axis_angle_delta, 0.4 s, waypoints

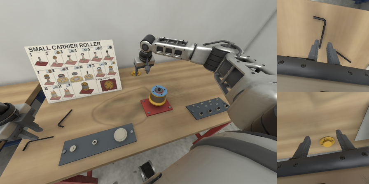R 574 -295 83, 32 -3 -95, 12 99 0, 69. L 425 259 48, 0 0 -100, 97 -26 0, 22. Base. Camera 113 -37 420, 64 -32 -70, -45 -89 0

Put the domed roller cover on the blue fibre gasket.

right position: 12.2 -1.4 -2.8; rotation: -0.15 -0.93 -0.32 11.9; gripper: 6.2
left position: 0.0 0.0 0.0
base: 0.0 0.0 0.0
